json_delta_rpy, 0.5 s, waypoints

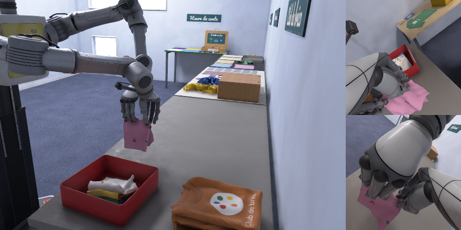R 678 27 191, 0 2 -100, -1 100 2, 0, tips 17 39 135, 27 52 135, 9 56 136, -12 51 132. L 595 18 192, -1 -1 -100, -1 100 -1, 0, tips 17 -42 134, 25 -55 136, 4 -53 135, -11 -51 132. Base. Camera 1107 -946 586, -30 90 -33, 95 33 3

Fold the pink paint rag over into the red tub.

{"right": {"position": {"x": 24.8, "y": -59.1, "z": -5.4}, "rotation": {"roll": 0.0, "pitch": 0.0, "yaw": -2.3}, "thumb": {"thumb_x": 3.9, "thumb_y": 34.4, "thumb_z": -16.1}, "index": {"index_x": -7.2, "index_y": -17.4, "index_z": -8.5}, "middle": {"middle_x": -2.9, "middle_y": -11.4, "middle_z": -6.6}, "ring": {"ring_x": 0.0, "ring_y": -0.1, "ring_z": 0.0}}, "left": {"position": {"x": 24.2, "y": -55.3, "z": -5.9}, "rotation": {"roll": 0.0, "pitch": -0.4, "yaw": -2.4}, "thumb": {"thumb_x": 3.2, "thumb_y": -30.7, "thumb_z": -14.3}, "index": {"index_x": -4.5, "index_y": 18.1, "index_z": -8.4}, "middle": {"middle_x": 1.4, "middle_y": 10.0, "middle_z": -5.5}, "ring": {"ring_x": 0.0, "ring_y": 0.2, "ring_z": -0.1}}}
